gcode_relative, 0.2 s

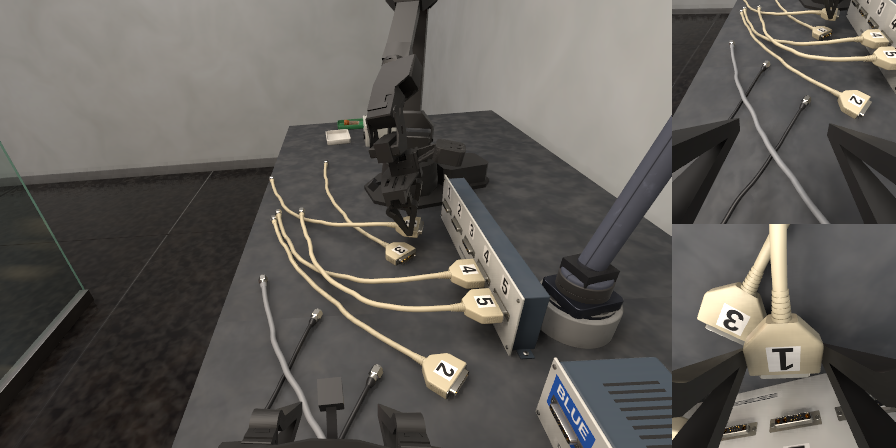R 142 -245 51, -22 13 -97, -47 -88 -1, 52. L 355 127 114, -16 -79 -59, -97 24 -6, 66. Camera 372 306 414, -13 -84 -52, -98 20 -8

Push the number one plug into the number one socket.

T1 G91 G1 X-16.6 Y-22.3 Z3.9 A0.1 B-0.1 C7.6 S47.5
